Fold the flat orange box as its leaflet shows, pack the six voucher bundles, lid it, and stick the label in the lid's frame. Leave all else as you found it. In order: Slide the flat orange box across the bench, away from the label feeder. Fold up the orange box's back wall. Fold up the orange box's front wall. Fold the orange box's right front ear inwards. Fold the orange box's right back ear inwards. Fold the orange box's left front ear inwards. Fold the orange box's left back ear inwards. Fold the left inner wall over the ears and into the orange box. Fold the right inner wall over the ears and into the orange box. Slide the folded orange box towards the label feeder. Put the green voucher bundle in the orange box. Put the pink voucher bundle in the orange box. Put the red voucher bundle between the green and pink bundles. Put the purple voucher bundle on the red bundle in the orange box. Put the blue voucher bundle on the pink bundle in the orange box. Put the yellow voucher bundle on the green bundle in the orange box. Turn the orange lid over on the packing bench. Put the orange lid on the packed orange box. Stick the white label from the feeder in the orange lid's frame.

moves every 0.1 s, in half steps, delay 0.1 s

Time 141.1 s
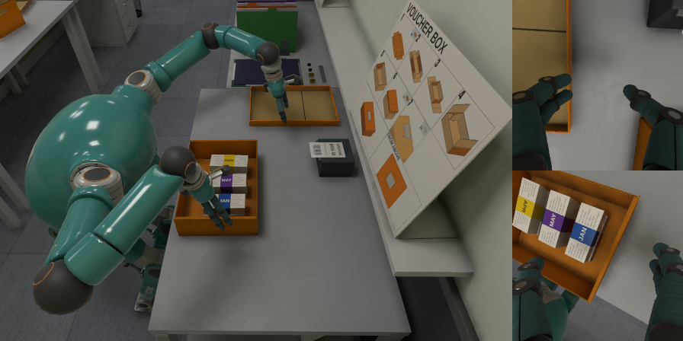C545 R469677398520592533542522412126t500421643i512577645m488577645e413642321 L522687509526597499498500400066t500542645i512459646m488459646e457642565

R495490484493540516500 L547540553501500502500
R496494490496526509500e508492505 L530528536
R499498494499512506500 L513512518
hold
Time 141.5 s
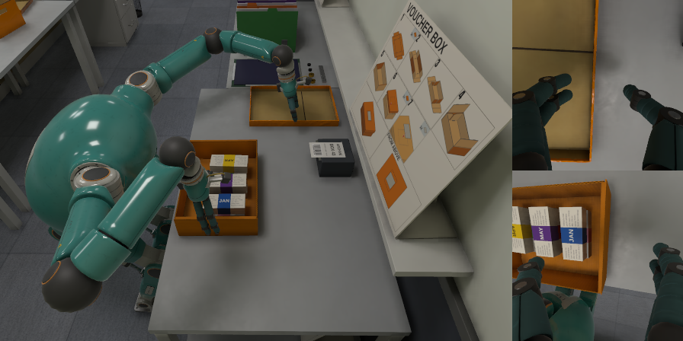C545 R468674393517596521505521402126t500421643i512577645m488577645e416641322 L534696523524597499498500400066t500542645i512459646m488459646e459646566

hold
R500500500500500500500
Lt500495500i500504500m500504500
L501500497t500488500i500512500m500512500
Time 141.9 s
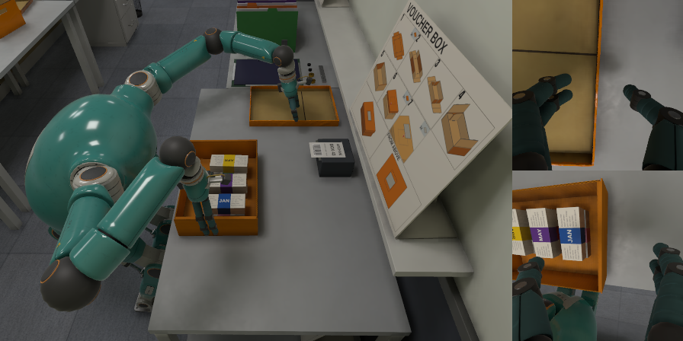C545 R468674393517596521503521402126t500421643i512577645m488577645e416640322 L535697524525597500498500400066t500542645i512459646m488459646e458646566

L501504497t500488500i500512500m500512500
L501510497t500488500i500512500m500512500
L501516497t500489500i500512500m500512500
L500528496t500495500i500504500m500504500
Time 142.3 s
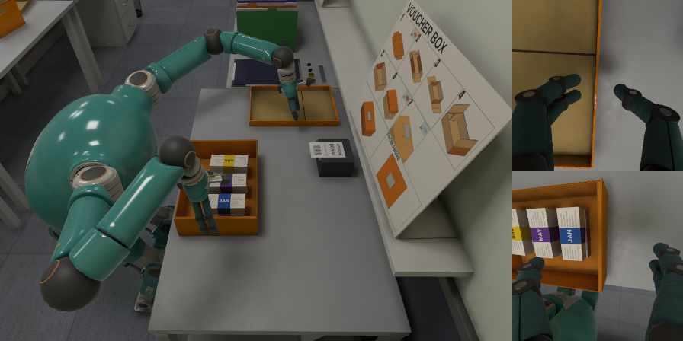C545 R467674393517596521503521402126t500421643i512577645m488577645e416640322 L535698524525597500498500400042t500530645i512471646m488471647e459647566

L499538498t500492498i500506498m500506498
L500542500t500498500i500503500m500503500
L500538500t500497501i500504501m500504501
L500528500m500503501
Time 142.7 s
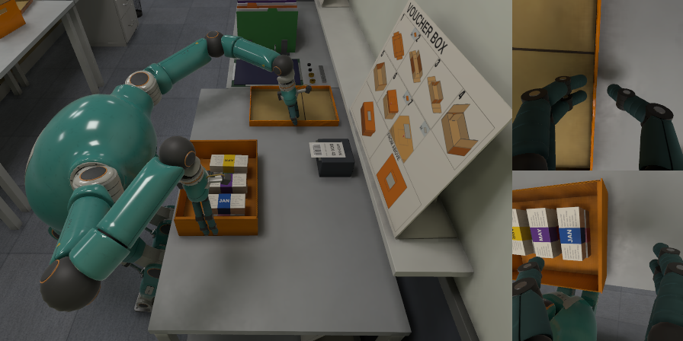C545 R468674393517596521503521402126t500421643i512577645m488577645e416640322 L535706523524597500498500400026t500521644i512479646m488479646e459650566

L500518500t500491497i500506498m500507498
Lt500479491i500516494m500516494
L500502500t500501500i500500501m500499500
Lt500508503i500495502m500495502
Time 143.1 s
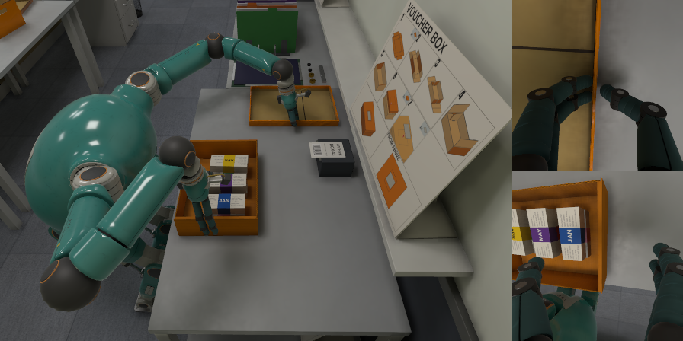C545 R468674393517596521503521402126t500421643i512577645m488577645e416640322 L535709523525597500498500400002t500508640i512489644m488489644e459651566

Lt500512505m500492503
Lt500500502i500503500m500501501
Li500504501m500504501
Lt500495500i500504500m500505500
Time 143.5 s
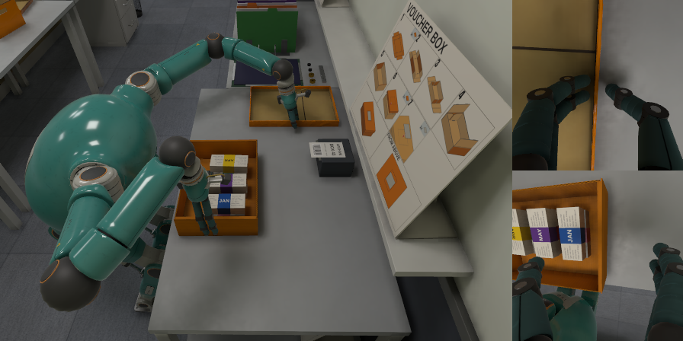C545 R468674393517596521503521402126t500421643i512577645m488577645e416640322 L535709523525597500498500400017t500518645i512484646m488483647e459651566

Lt500495500i500505500m500505500
Lt500495500i500506500m500506500
Lt500495500m500505500
Lt500495500i500505500m500506500
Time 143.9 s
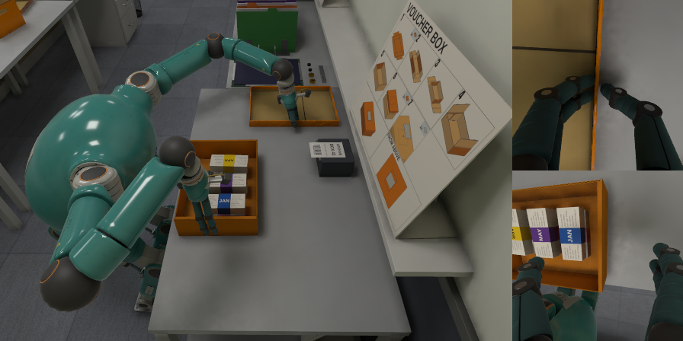C545 R468674393517596521503521402126t500421643i512577645m488577645e416640322 L535709523525597500498500400005t500511645i512490647m488489647e459651566

Lt500495500i500506500m500506500
L500496500t500495498i500505498m500505498
L496482498496500500500t500483491i500514493m500513493
L495460496489500502500t500473482i500521487m500521487
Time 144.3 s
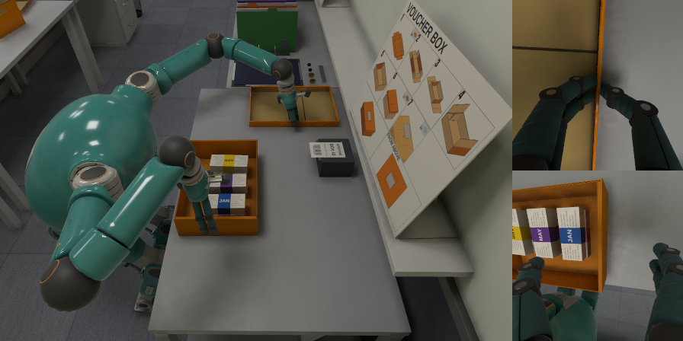C545 R467674393517596521503521402126t500421643i512577645m488577645e416640322 L535709523525597500498500400000t500509646i512492648m488492648e459651566

L490426495479500501500t500471480i500523486m500523486
L485398491469500500500t500471481i500524487m500524487e472470520
L475384487461500501500i500524487m500524487e466468524
L468380480451500500500e461478529
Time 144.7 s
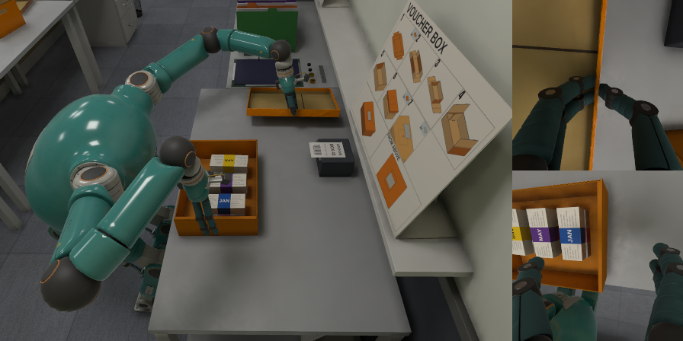C545 R468674393517596521503521402126t500421643i512577645m488577645e416641322 L532691521524595482498482402000t500507644i512493646m488493646e455647569

L461384475442500501500e456488535
L454388472434500501500
L448396469430500501500
L442408463426500502500
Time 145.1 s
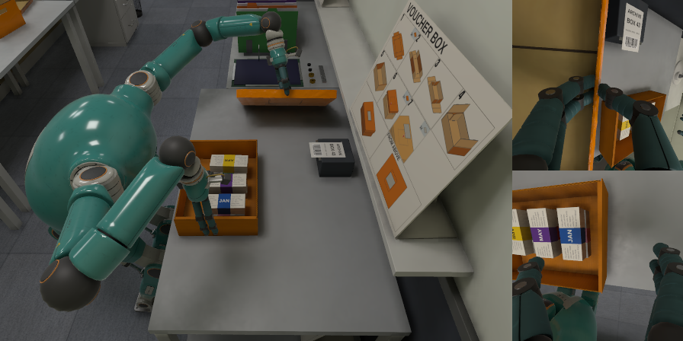C545 R468674393517596521503521402126t500421643i512577645m488577645e416640322 L523666515524579443498442419000t500507644i512493647m488493646e446644577

L437424459421500502500
L435446456421500502500
L437470459426500502500
L443490462433500502500
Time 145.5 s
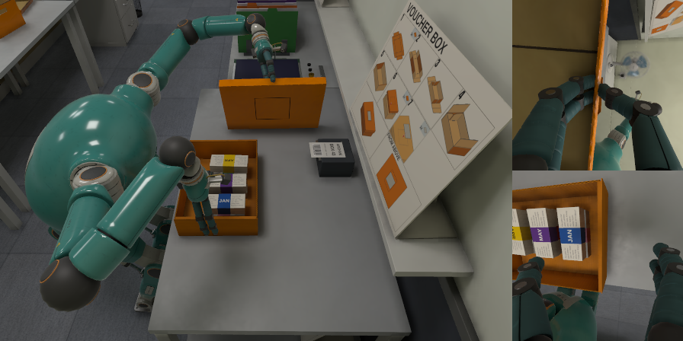C545 R468674393517596521503521402126t500421643i512577645m488577645e416640322 L511652506522543412499410456000t500507644i512493647m488493646e431646586

L456508476444498502500
L470520493459498502500
L482522521469500500500
L492520548478500499500
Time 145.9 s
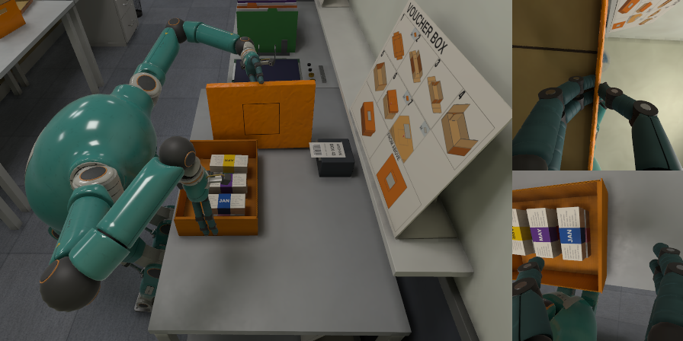C545 R467674392517596521503521402126t500421643i512577645m488577645e416640322 L501651501523504403500400495000t500507644i512493647m488493646e420647590

L500518568481500500500t500473482i500525485m500525486
L501518577484500501500
L501518577484500501500
L500520575484502501500
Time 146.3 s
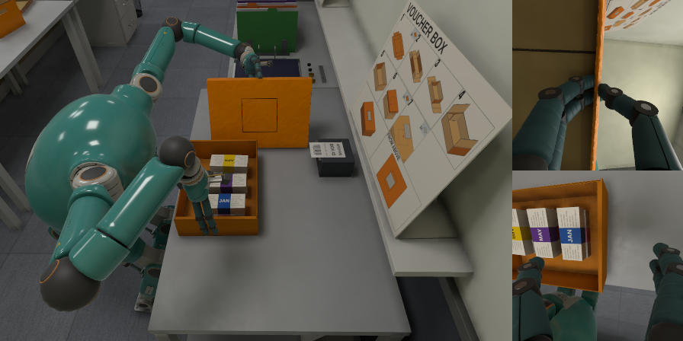C545 R467674393517596521503521402126t500421643i512577645m488577645e416640322 L500655516523489403500401512000t500507644i512492647m488493646e416646591

L500520559487502499500
L501516539492500498500
L500510519496500500500
hold
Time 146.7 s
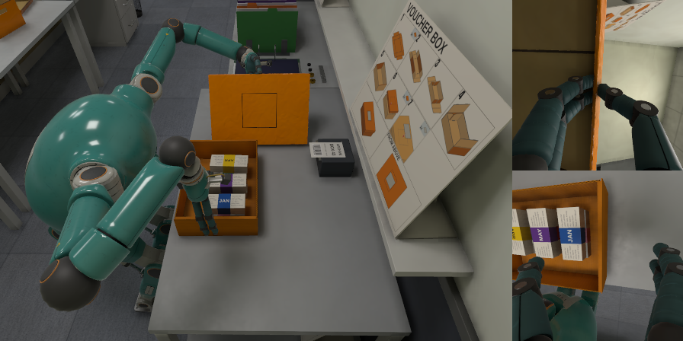C545 R468674393517596521503521402126t500421643i512577645m488577645e416640322 L500658527523480405500402521000t500506644i512492647m488493646e416647591

L500500500
hold
Rt500504501i500497501m500497501 Lt500476486i500524487m500522488
Rt500508502i500489501m500489501 L500500500502500499500t500489494i500512495m500510495
Rt500511501i500488501m500488501 L501498502504500500500t500501500i500499500m500499500
Rt500508503i500495502m500495502 L499494503507498500500t500502500i500498500m500498500
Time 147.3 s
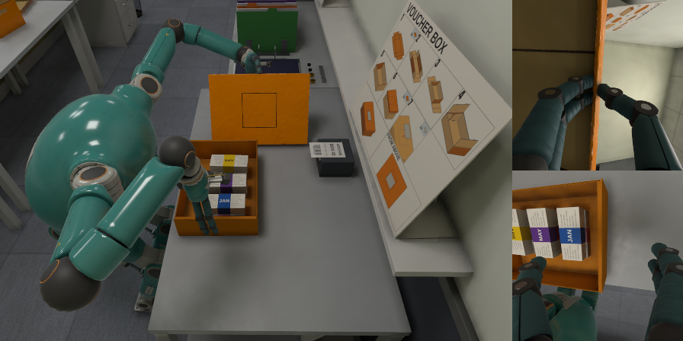C545 R467674393517596521503521402126t500425645i512573646m488573646e416640322 L500658527523480405500402521000t500507644i512492647m488493646e416647591

Rt500500501i500500501m500500501 L499492503509498499500t500502500i500497500m500497500
Rt500503501i500498501m500498501 L499494513513498499500t500503500i500497500m500497500
Rt500515503i500485502m500486502 L499502524517498501500t500511500i500491499m500490499
Rt500530503i500475502m500475502 L499516540524500501500t500519501i500481499m500483500
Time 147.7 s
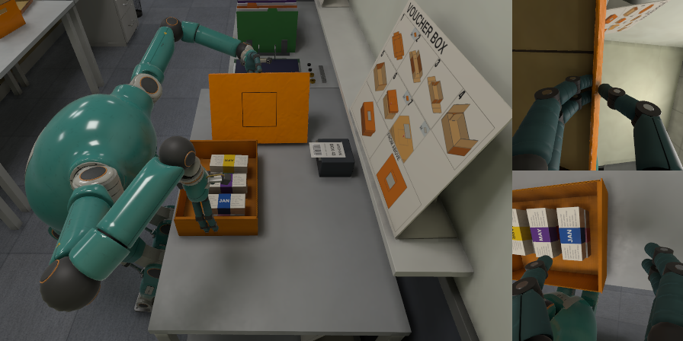C545 R467674392517596521503521402119t500431647i512567647m488567648e416640322 L500657529524487404500401514004t500510644i512488647m488489647e414645591

Rt500494498i500503498m500504498 L500532557531500500500t500525501i500477499m500477500
Rt500488496i500511497m500510497 L500546564538500500500t500527501i500475500m500474500
L499558562540500501500t500527500i500475500m500472500
Rm500505499 L499568550543500501500t500520500i500480500m500477500
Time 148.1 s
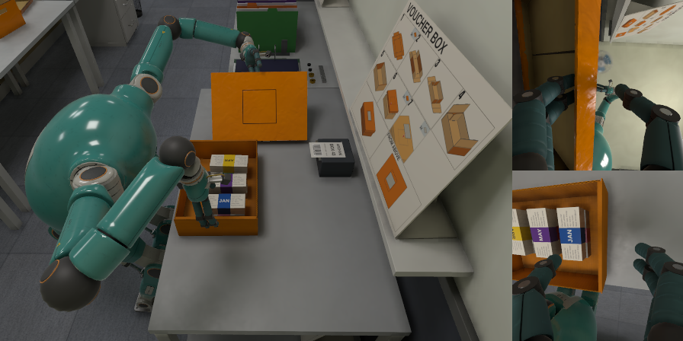C545 R468674393517596521503521402105t500438648i512560648m488560648e416640322 L500664540525508403500400492053t500536646i512465647m488467647e413644591

Ri500502500 L498574539545502500500m500485499
L501576528548502501500m500495499
L502574518548500501500
L500566507548500501500m500501500
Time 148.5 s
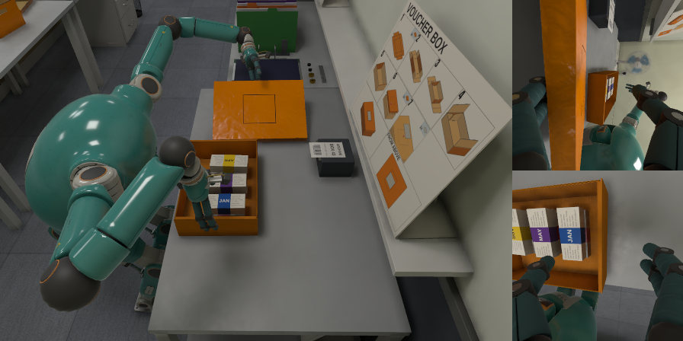C545 R468674393517596521503521402114t500434645i512565647m488565647e416640322 L500680549524539411500408460093t500555646i512446647m488444647e413644591

L498558501547500499500
L499554498545500500500
R501500502 L498552497545500500500
R504500514 L499544498540500501500
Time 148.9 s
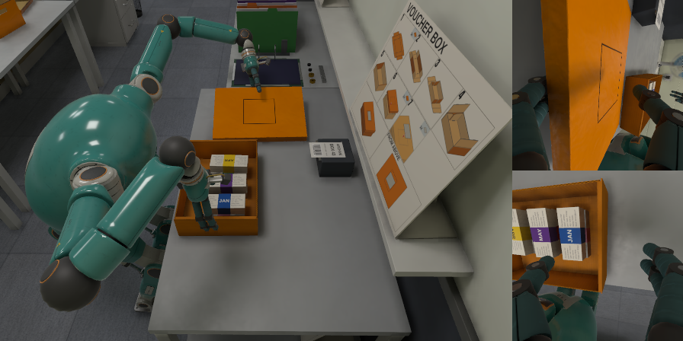C545 R467674393517596521503521402114t500434645i512565647m488565647e416640322 L500694550524566429500427431093t500555646i512445647m488445646e412643591

R507500531 L500534500533500500500
R514500553 L500522504523500500500
R519500571 L500512507512500500500
R523500582 L499504510506500501500
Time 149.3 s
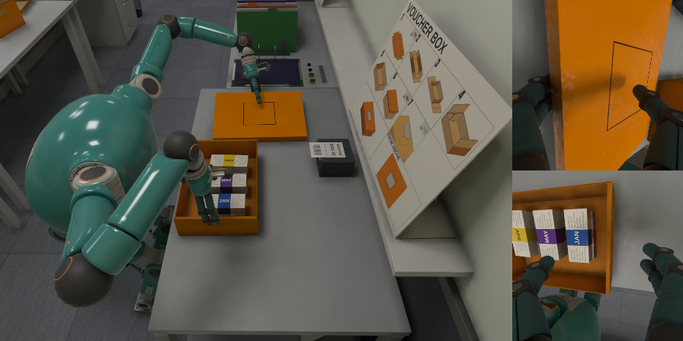C545 R469674399517596521503521402114t500434645i512565647m488565647e424640325 L500703551524582448500446416093t500555646i512445647m488445646e413643590

R525500588 L499500510503500501500
R523500589 L501500509503500501500
R523500589e581490569 L499500510
R525500588e571486571 L499500510502500499500
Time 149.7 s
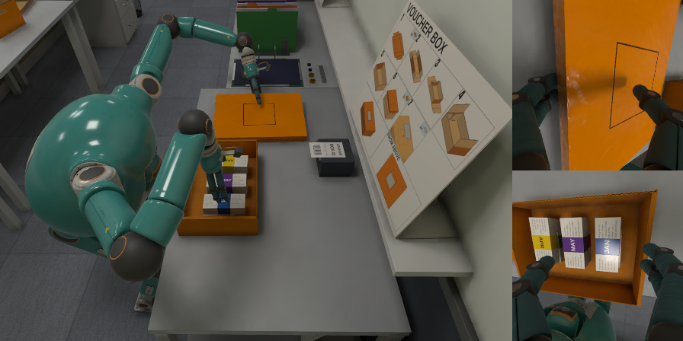C545 R474674418517596521503520402114t500434645i512565647m488565647e444639337 L500703553524584451500449414093t500555646i512445647m488445646e413643590

R525500588e564486576 L499500510503500498500
R525500588e559490579 L499502510
R525502588e553492580 L501502509503500501500
R524500591500498500500e548492583 L501496509503500501500
